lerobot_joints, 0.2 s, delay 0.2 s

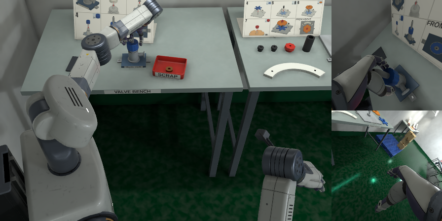R joints 84 42 -54 99 -120 98 -135, 608 -213 236, 0 0 -100, 100 0 0, 96, tips 15 -12 123, 21 106 124, 4 106 125, -13 107 122, -28 104 102. L joints 92 63 -85 38 52 -113 114, 440 744 114, 1 0 -100, 85 -53 1, 63, tips 15 -8 124, 24 -85 126, 6 -86 126, -10 -40 66, -22 -39 60. Torso joints 626. Base. Camera 117 -511 1046, 25 63 -74, 93 -36 0
{"right_j1.pos": 84.4, "right_j2.pos": 42.0, "right_j3.pos": -54.5, "right_j4.pos": 98.8, "right_j5.pos": -119.6, "right_j6.pos": 97.8, "right_j7.pos": -135.1, "right_grip.pos": 100, "right_thumb_x.pos": 14.9, "right_thumb_y.pos": -12.0, "right_thumb_z.pos": 123.1, "right_index_x.pos": 21.1, "right_index_y.pos": 105.6, "right_index_z.pos": 124.2, "right_middle_x.pos": 3.9, "right_middle_y.pos": 106.3, "right_middle_z.pos": 125.3, "right_ring_x.pos": -12.5, "right_ring_y.pos": 106.7, "right_ring_z.pos": 121.6, "right_little_x.pos": -28.1, "right_little_y.pos": 104.4, "right_little_z.pos": 102.2, "left_j1.pos": 92.1, "left_j2.pos": 63.3, "left_j3.pos": -84.9, "left_j4.pos": 37.7, "left_j5.pos": 51.8, "left_j6.pos": -112.8, "left_j7.pos": 114.2, "left_grip.pos": 65, "left_thumb_x.pos": 15.1, "left_thumb_y.pos": -8.0, "left_thumb_z.pos": 124.4, "left_index_x.pos": 23.5, "left_index_y.pos": -85.3, "left_index_z.pos": 125.6, "left_middle_x.pos": 5.9, "left_middle_y.pos": -86.0, "left_middle_z.pos": 125.6, "left_ring_x.pos": -9.7, "left_ring_y.pos": -40.5, "left_ring_z.pos": 65.6, "left_little_x.pos": -21.7, "left_little_y.pos": -39.4, "left_little_z.pos": 59.8, "t1.pos": 625.7, "forward.pos": 0.0, "left.pos": 0.0, "turn_left.pos": 0.0}

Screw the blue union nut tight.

{"right_j1.pos": 84.3, "right_j2.pos": 42.0, "right_j3.pos": -54.4, "right_j4.pos": 98.8, "right_j5.pos": -119.5, "right_j6.pos": 97.8, "right_j7.pos": -135.1, "right_grip.pos": 100, "right_thumb_x.pos": 14.9, "right_thumb_y.pos": -12.0, "right_thumb_z.pos": 123.1, "right_index_x.pos": 21.1, "right_index_y.pos": 105.6, "right_index_z.pos": 124.3, "right_middle_x.pos": 3.9, "right_middle_y.pos": 106.3, "right_middle_z.pos": 125.3, "right_ring_x.pos": -12.6, "right_ring_y.pos": 106.7, "right_ring_z.pos": 121.6, "right_little_x.pos": -28.2, "right_little_y.pos": 104.3, "right_little_z.pos": 102.2, "left_j1.pos": 92.0, "left_j2.pos": 63.1, "left_j3.pos": -85.0, "left_j4.pos": 37.2, "left_j5.pos": 51.8, "left_j6.pos": -112.6, "left_j7.pos": 113.7, "left_grip.pos": 54, "left_thumb_x.pos": 15.1, "left_thumb_y.pos": -17.0, "left_thumb_z.pos": 124.4, "left_index_x.pos": 23.5, "left_index_y.pos": -76.3, "left_index_z.pos": 125.6, "left_middle_x.pos": 5.9, "left_middle_y.pos": -76.0, "left_middle_z.pos": 125.6, "left_ring_x.pos": -9.7, "left_ring_y.pos": -40.5, "left_ring_z.pos": 65.7, "left_little_x.pos": -21.3, "left_little_y.pos": -39.4, "left_little_z.pos": 59.0, "t1.pos": 625.8, "forward.pos": 0.1, "left.pos": -0.1, "turn_left.pos": 0.0}
